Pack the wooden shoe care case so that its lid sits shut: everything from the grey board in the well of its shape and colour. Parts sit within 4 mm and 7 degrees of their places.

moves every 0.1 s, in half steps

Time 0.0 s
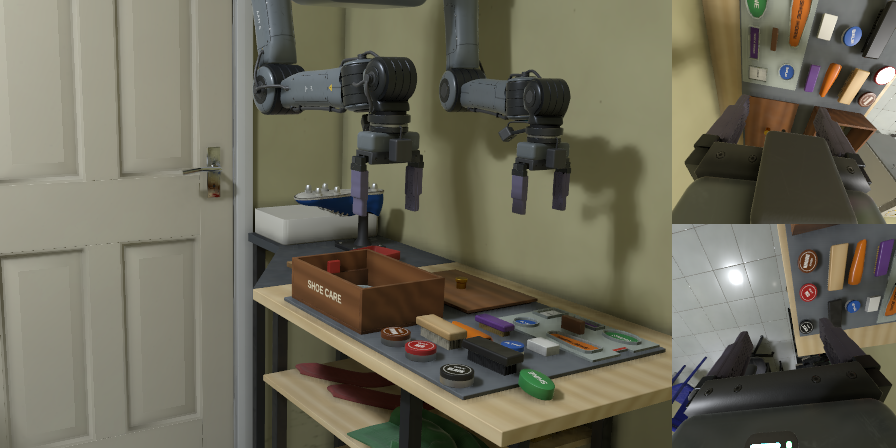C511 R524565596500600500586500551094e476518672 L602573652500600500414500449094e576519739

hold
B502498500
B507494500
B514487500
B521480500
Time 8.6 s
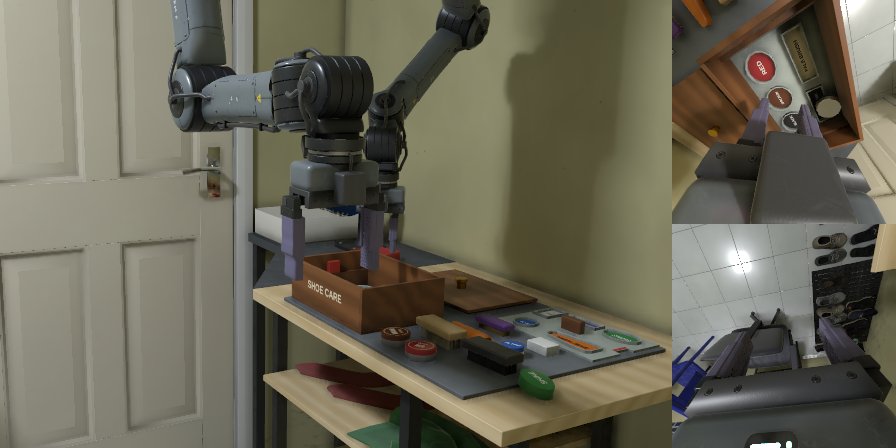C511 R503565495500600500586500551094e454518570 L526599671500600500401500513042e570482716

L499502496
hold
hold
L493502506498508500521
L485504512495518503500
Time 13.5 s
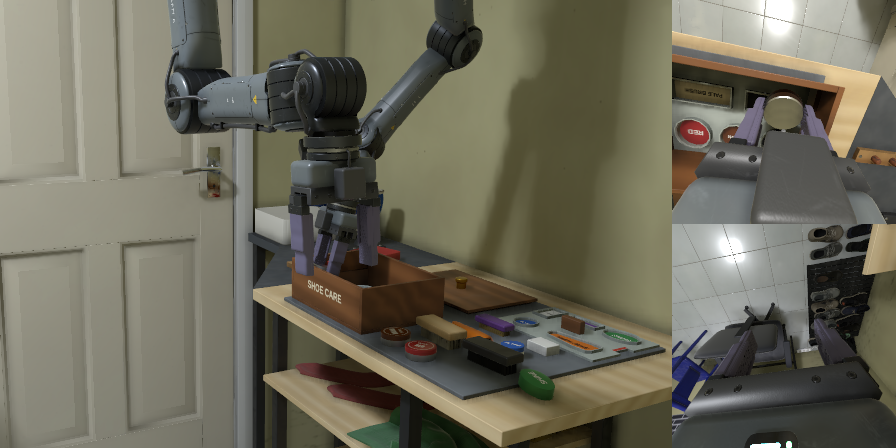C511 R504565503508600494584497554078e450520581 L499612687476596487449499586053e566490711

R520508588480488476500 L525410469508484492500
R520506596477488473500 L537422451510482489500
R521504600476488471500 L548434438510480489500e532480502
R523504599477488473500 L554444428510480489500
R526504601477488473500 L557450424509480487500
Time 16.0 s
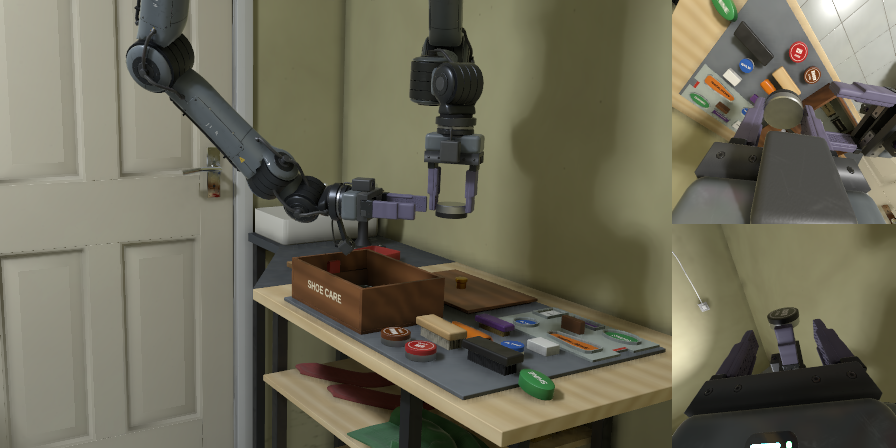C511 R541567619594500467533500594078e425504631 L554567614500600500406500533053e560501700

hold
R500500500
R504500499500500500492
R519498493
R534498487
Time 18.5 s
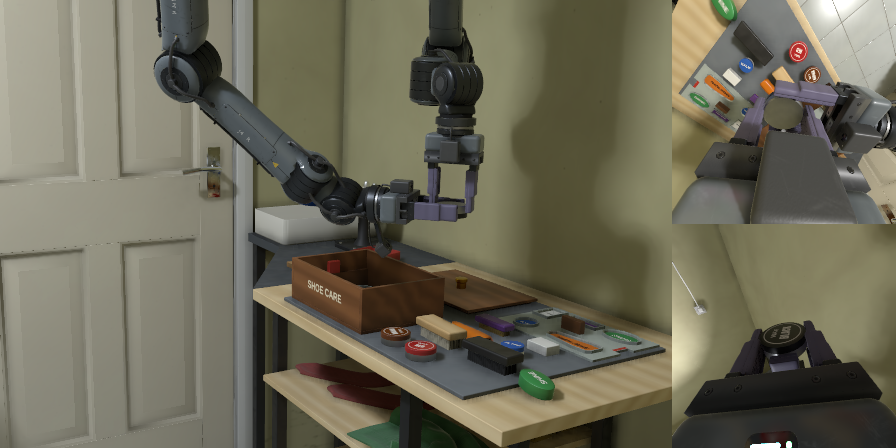C511 R558566613594500467533500594054e437508628 L554567614500600500406500533054e560501700

hold
hold
hold
hold
L500480500
R500500500498500500500 L500456500
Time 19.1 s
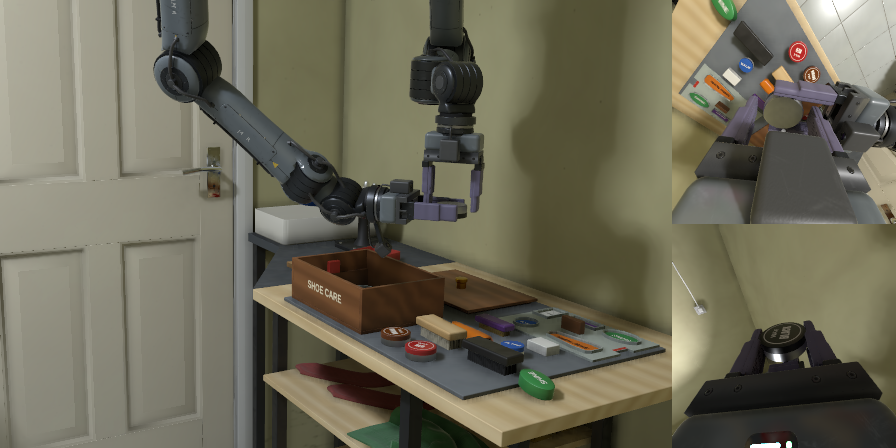C511 R558566613594500467533500594054e437508628 L554565614500600500406500533072e562501700

R502500500491500504500 L502440501
R500500500479500507500 L500436500
R500500500462500514500 L500448500500500500500
R500500500445500520500 L500468500
R498500500430500526500 L498484500
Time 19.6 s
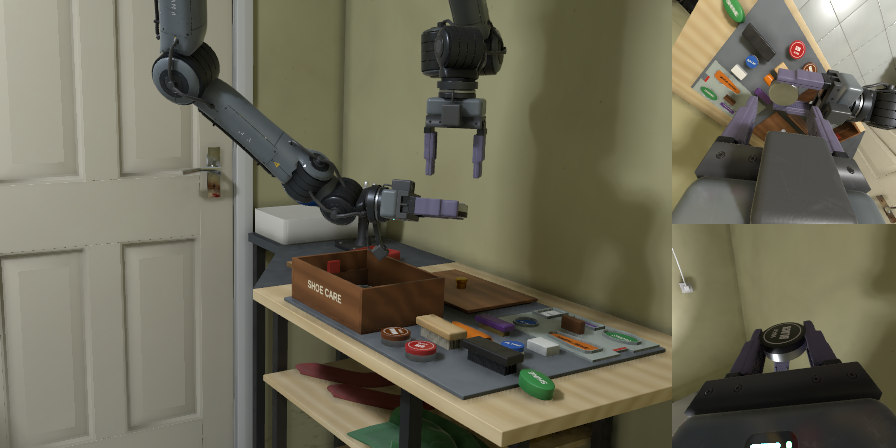C511 R558566613594500467531530590054e436509626 L554551615500600500406500533072e577498699

R500500498419500531500
R500500500413500532500
R500500500411500533500
R500500500411502533500
R500500500411500533500
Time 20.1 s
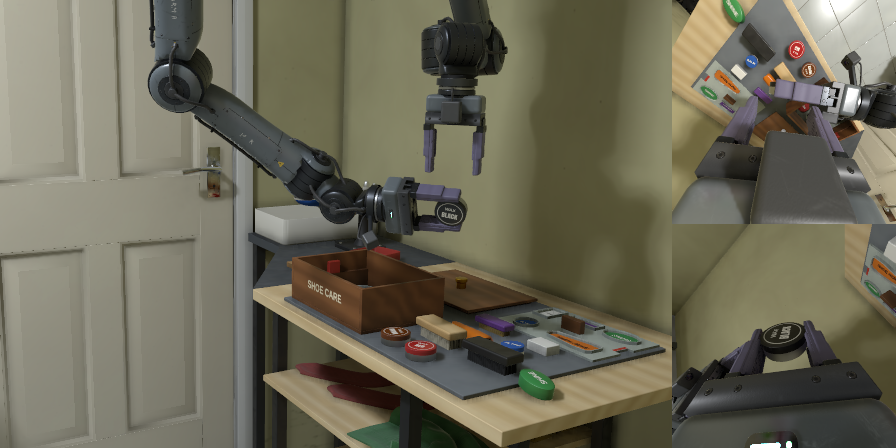C511 R558566613594500467512592536054e436512619 L554550614500600500406500533072e577498699

R500500502411500533500
R500500498411500533500
R500500500411500533500
R500500500411500533500
R502498500411500533500
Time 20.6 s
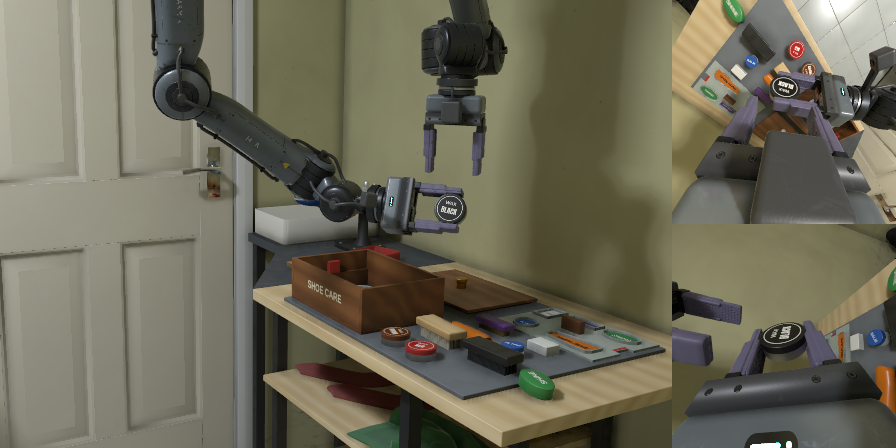C511 R558566613594500467483587453054e438515612 L554550614500600500406500533072e577498699

R502500500411500533500
R500500500415500530500
R500498500421500529500
R500500500432500526500
R500500500445500520500
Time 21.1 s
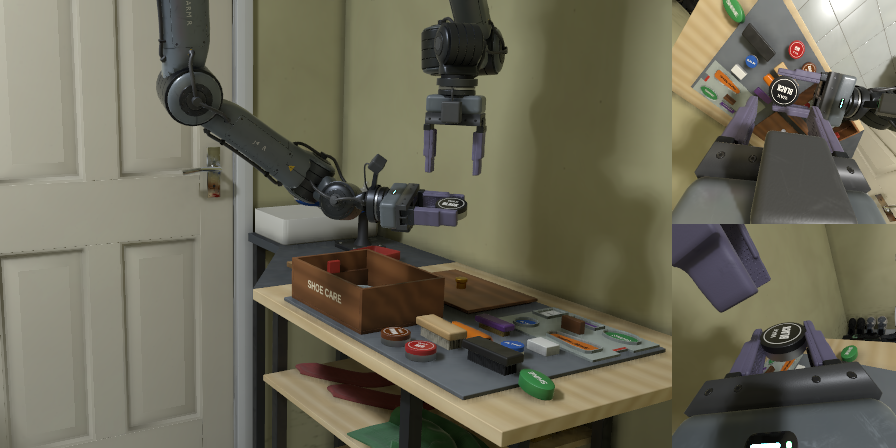C511 R558566613594500467467522408054e442517606 L554550614500600500406500533072e577498699

R500500502462500514500
R502500500477500508500e511504487
R500500500489500505500
R500500500
hold
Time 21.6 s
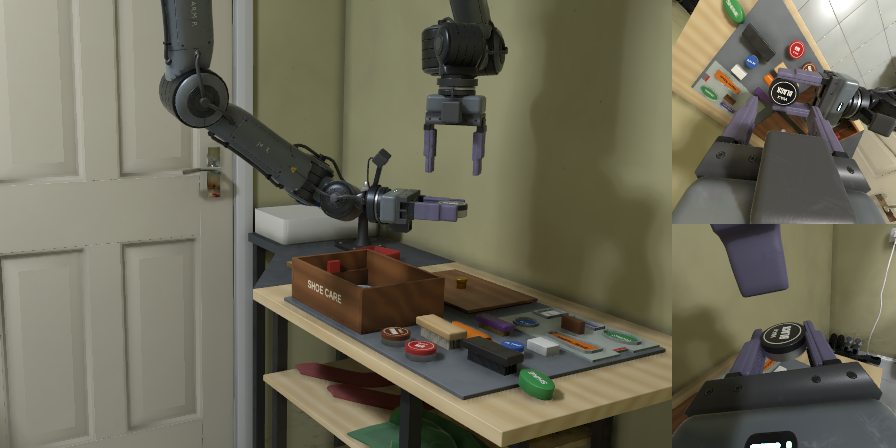C511 R558566613594500467467500406054e444518604 L554550614500600500406500533072e577498699

hold
L500514500500500500496
L500530500
L498546500
L500558500
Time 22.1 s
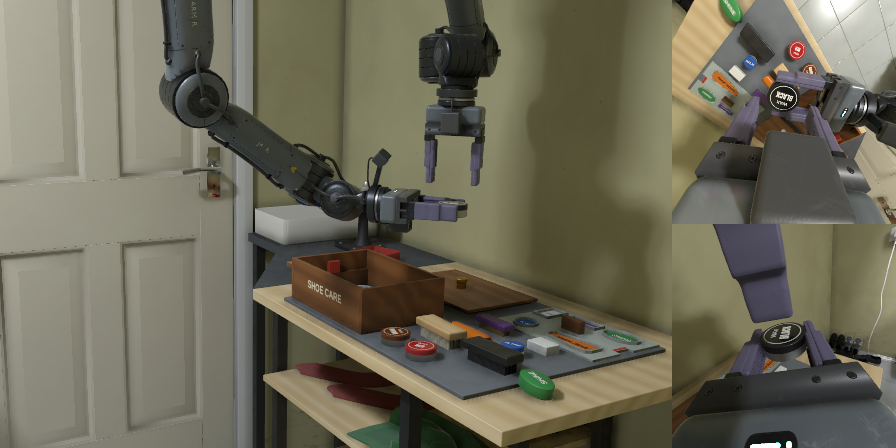C511 R558566613594500467467500406054e444518604 L554556614500600500406500533068e572499700

L500552502
L500538500
L500524500
L500514500
hold
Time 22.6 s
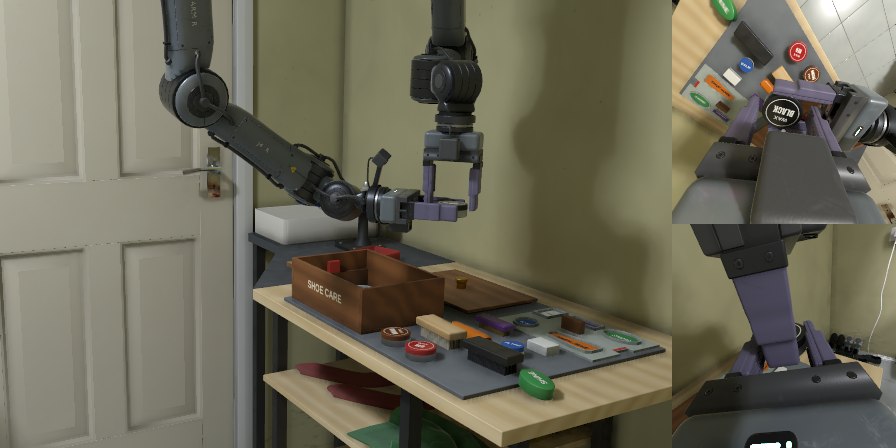C511 R558566613594500467467500406054e444518604 L554566615500600500406500533068e561501700

hold
L502500500500500500474
hold
hold
hold
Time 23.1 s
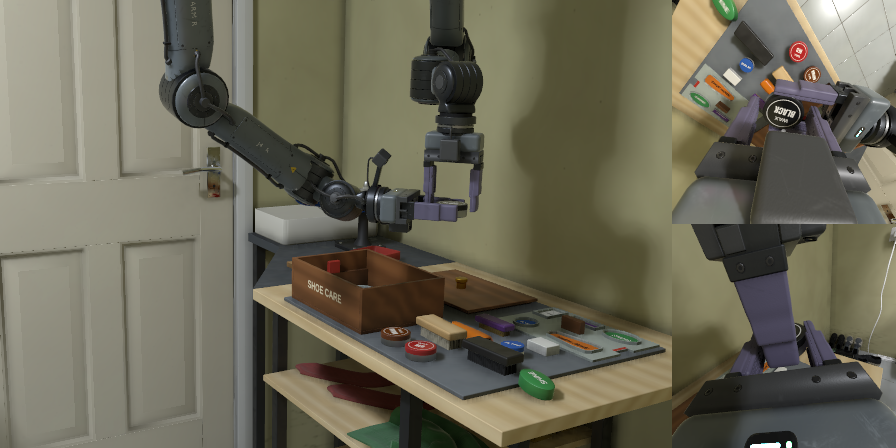C511 R558566613594500467467500406054e444518604 L554566615500600500406500533065e561501700

hold
hold
hold
hold
R500500500500500500522
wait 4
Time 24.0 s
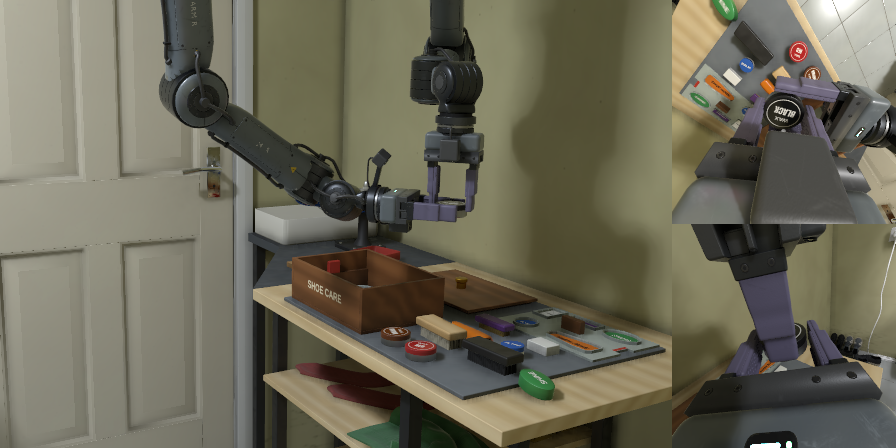C511 R558566613594500467467500406070e443518604 L554566615500600500406500533054e561501700

hold
hold
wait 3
R487500505
R468500512
R439500522 L498500500
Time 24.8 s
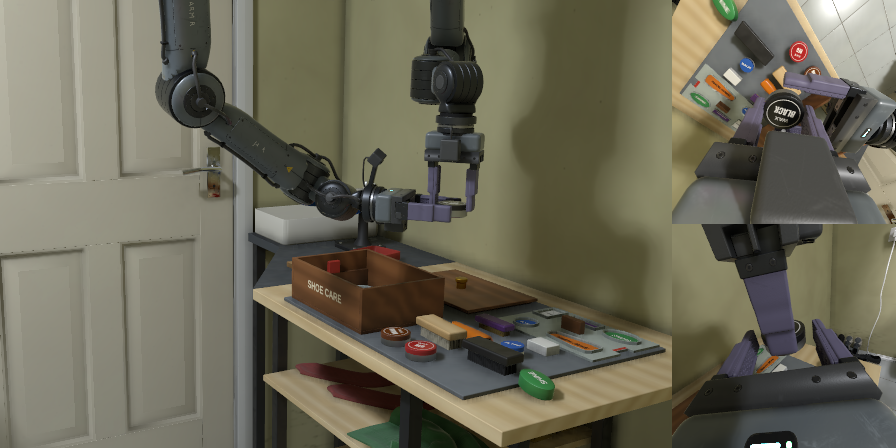C511 R555566614594500467467500406076e441518604 L554566615500600500406500533054e561501700

R418500527500502500500
R405498516500508500500
R401494500500514498500 L499502502
R401494478500516498500 L495506514
R405492458500514500500 L488512532
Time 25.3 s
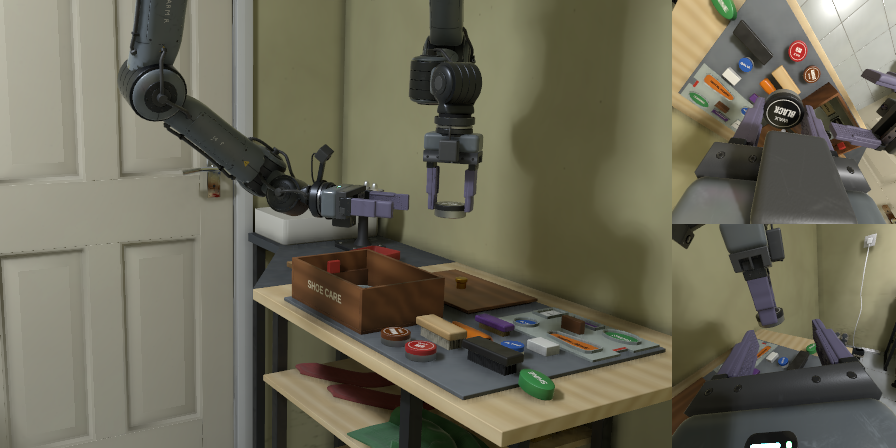C511 R529565616591500459459500409076e424515607 L554567616500600500406500533054e560500701

R415488441500512500500 L477524555500498500500
R423488431500510500500 L469536574
R429488423500510498500 L464542586500498500500
R436488417500510498500 L465544589500496498500
R443488413498508500500 L466546593500496498500e385412534
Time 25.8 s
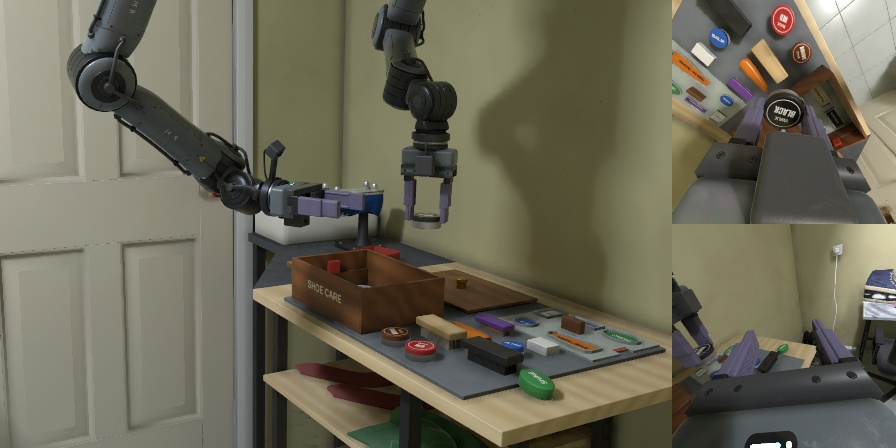C511 R508562596587500450450500413076e406510596 L545576636500600500405500531054e531485715

R451488411500508500500 L467546591e471428538
R454488409500508500500 L465546587500498500500e580454548
R461488411500506498500 L468544586500496500500e624474541
R464488414500506500500 L466544587e603482523
R468490422 L461546588500498502500e577488511
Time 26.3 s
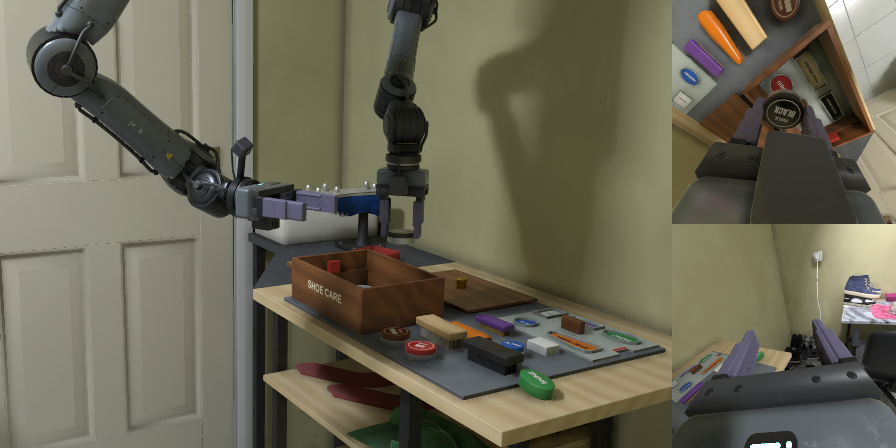C511 R497559571583500445445500417076e395504581 L535589660500600500404500529054e545473724

R477492444500504500500 L463544590500496500500e565496502
R487494466 L465542589500496500500e561504495
R496498484 L464538594e553508491
L464534592500498500500e542514487
L465526587e536516487
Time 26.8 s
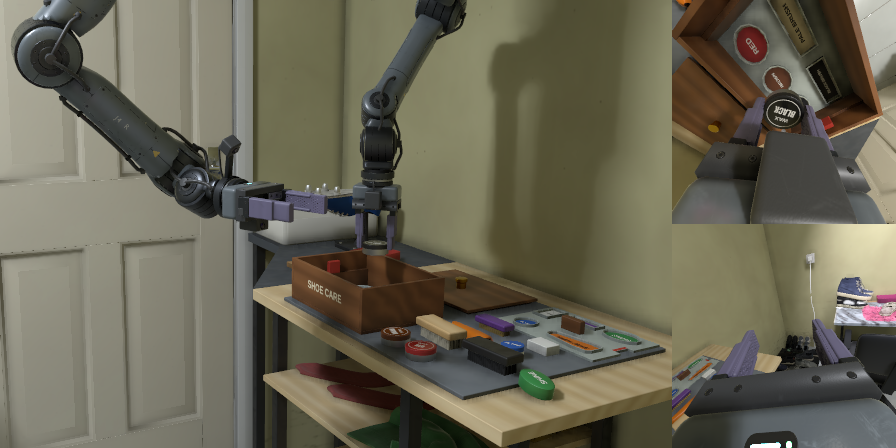C511 R493558562582500443443500418076e393502577 L524601685500600500403500526054e560474723

L469518580500498502500e530518486
L478510559e524514488
L487504536e516512490
L492500517e509508494
L497500505
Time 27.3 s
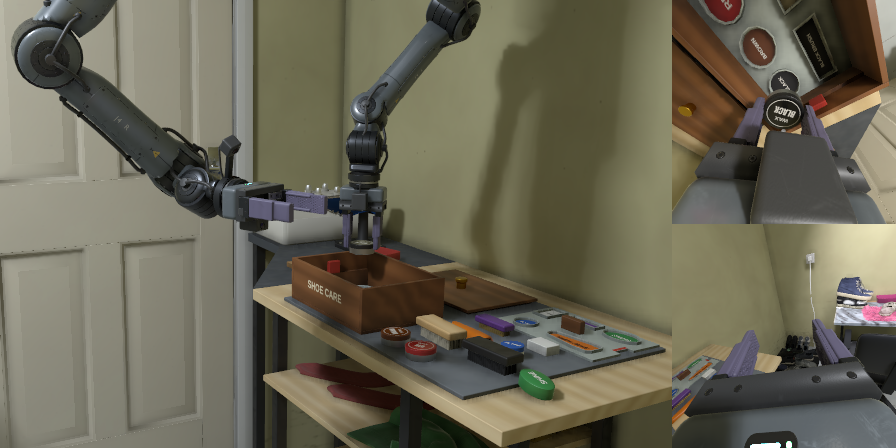C511 R493558562582500443443500418076e392502577 L518603699500600500403500525054e565477720

hold
hold
L500514500e501514489
L500532500e501528481
L500550498e490536478
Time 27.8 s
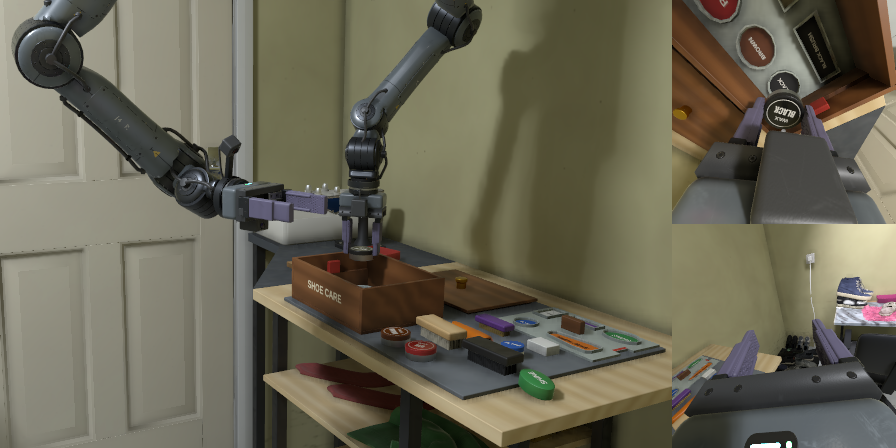C511 R493558562582500443443500418076e393502577 L518608699500600500403500525054e566480718

L498562500e478540477
L498566500
L502562500
L502548500
L500534500
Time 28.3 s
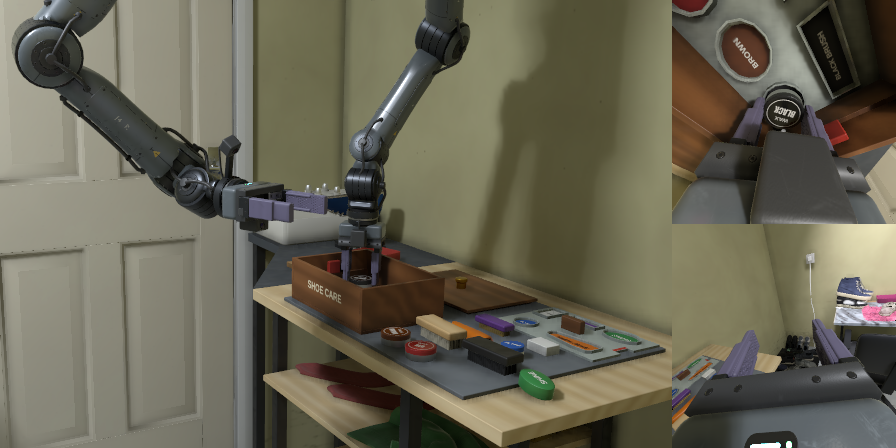C511 R493558562582500443443500418076e393502577 L518624700500600500403500525054e559490712

L500520500
L500510502502500500510
L500504502500500498507
L500502500
L500502500500500500500
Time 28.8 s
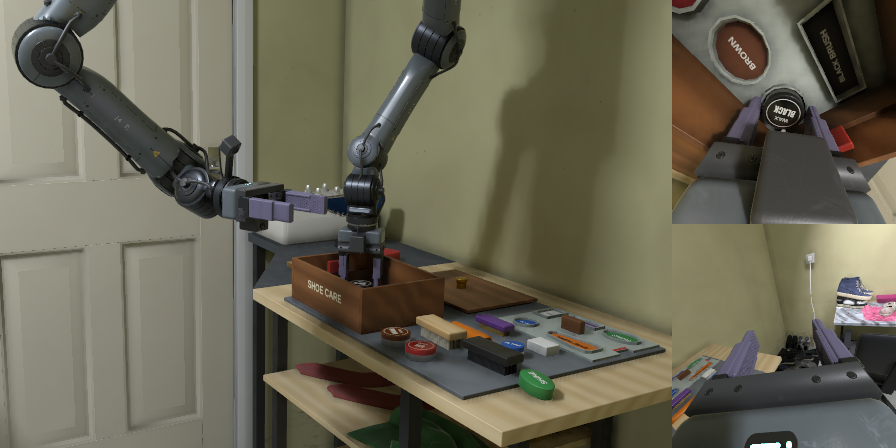C511 R493558562582500443443500418076e393502577 L518627700500600500403500525063e557492710

hold
hold
hold
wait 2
L500482500
L501462496
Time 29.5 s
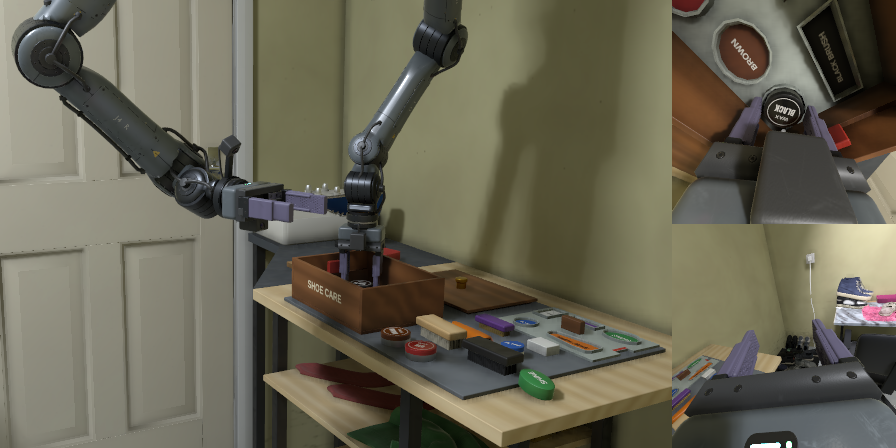C511 R493558562582500443443500418076e393502577 L518624699500600500403500525061e558491711

L505442478
L510432452
L518440425
L522458408500500500513
L523472397
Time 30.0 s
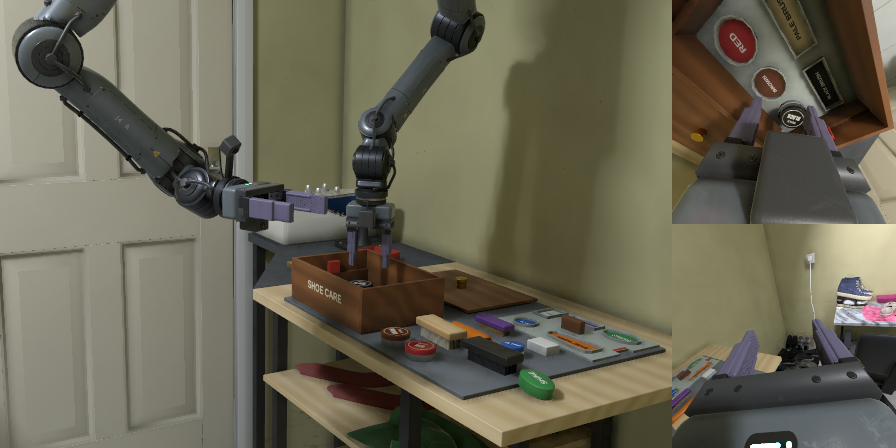C511 R493558562582500443443500418076e393502577 L523609682500600500403500525061e567485715

L525480395
L524486393
L524490393e512530472
L524494393
L525496395
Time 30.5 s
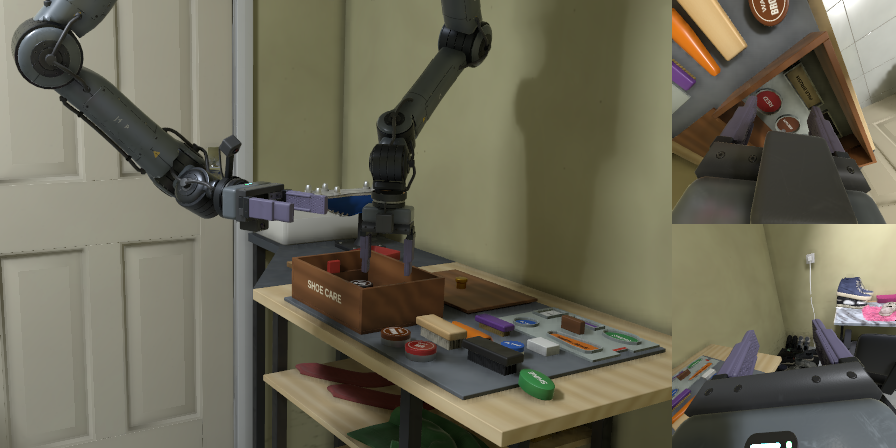C511 R493558562582500443443500418076e393502577 L530606652500600500403500525074e571492708

L525498395
L525500395
L525504395
L525508395
L525514395
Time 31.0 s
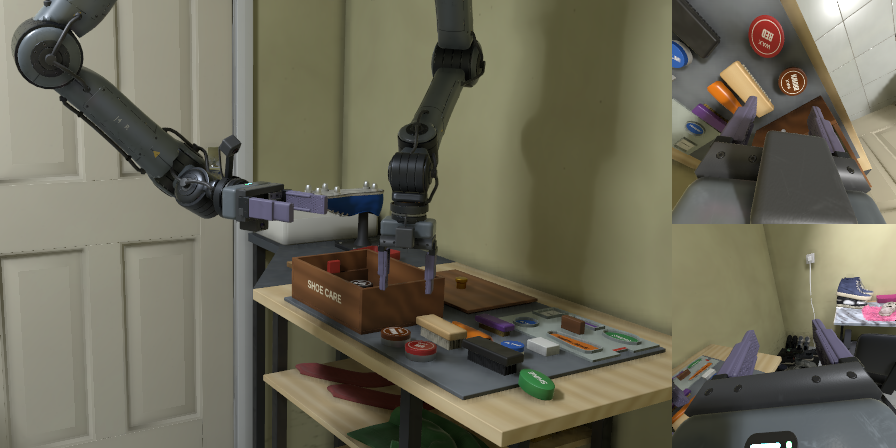C511 R493558562582500443443500418076e393502577 L538607623500600500403500525074e565503697

L524520399
L519536413
L516548432
L509542461
L503530487
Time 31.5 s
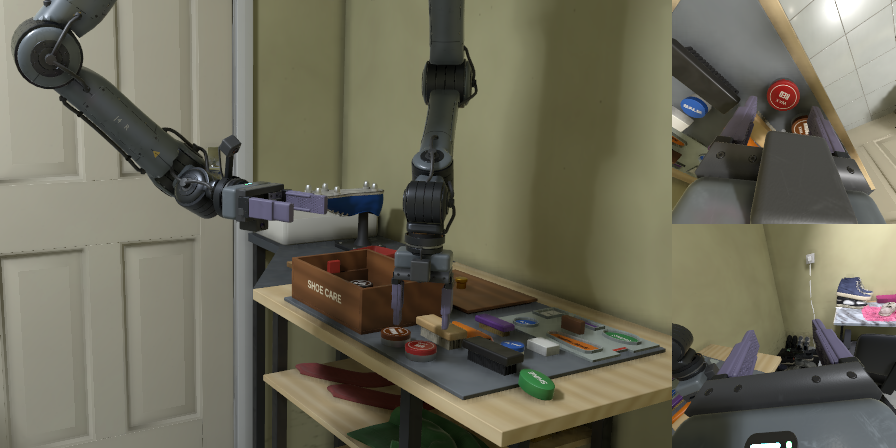C511 R493558562582500443443500418076e393502577 L542617605500600500403500525074e558513680

L500518500
hold
hold
L500498500
L500502500
L502514500
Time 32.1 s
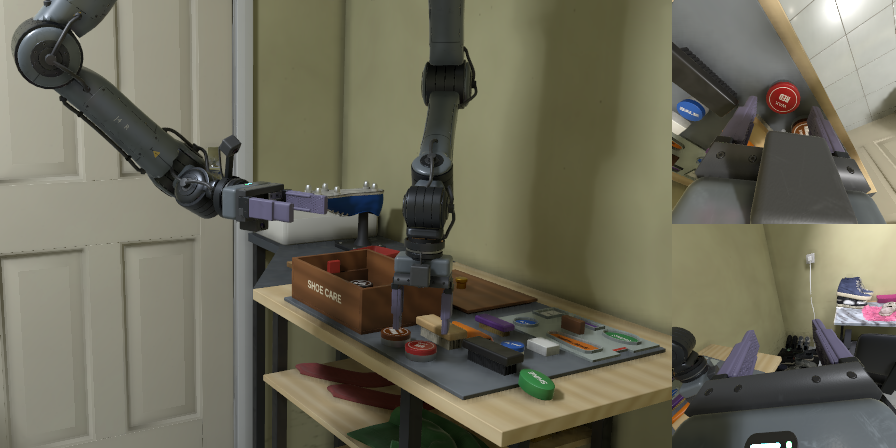C511 R493558562582500443443500418076e393502577 L542619605500600500403500525074e558514679

L502528500
L500536500
L500538500
L500528500
L500516500
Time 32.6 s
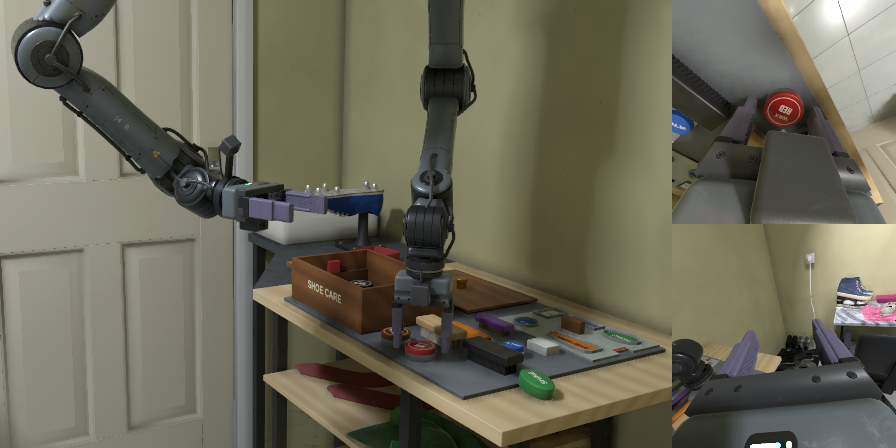C511 R493558562582500443443500418076e393502577 L542627605500600500403500525074e557516674

hold
hold
L500500500500498500468
hold
L500500500500500500500
